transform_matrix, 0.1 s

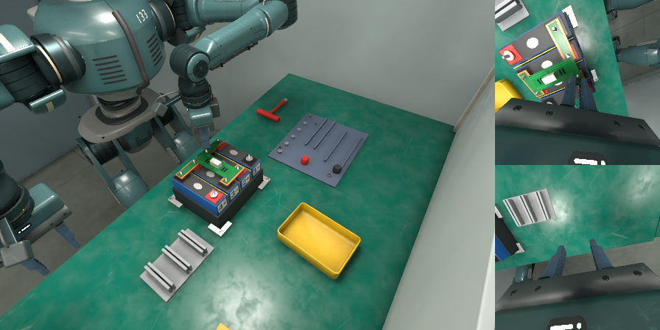R 400 -372 991, 0 0 -100, 8 -100 0, 46. L 352 3 947, -1 0 -100, -84 55 1, 9. Base. Camera 791 -312 1425, -47 49 -73, 76 65 -4
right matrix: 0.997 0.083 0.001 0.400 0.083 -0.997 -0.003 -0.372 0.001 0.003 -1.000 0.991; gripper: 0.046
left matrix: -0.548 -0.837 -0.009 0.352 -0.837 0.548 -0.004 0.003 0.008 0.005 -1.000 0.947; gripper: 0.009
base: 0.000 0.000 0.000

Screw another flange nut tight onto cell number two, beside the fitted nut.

right matrix: 0.997 0.083 0.001 0.400 0.083 -0.997 -0.003 -0.372 0.001 0.004 -1.000 0.991
left matrix: -0.547 -0.837 -0.015 0.350 -0.837 0.547 -0.010 0.004 0.017 0.008 -1.000 0.937; gripper: 0.000
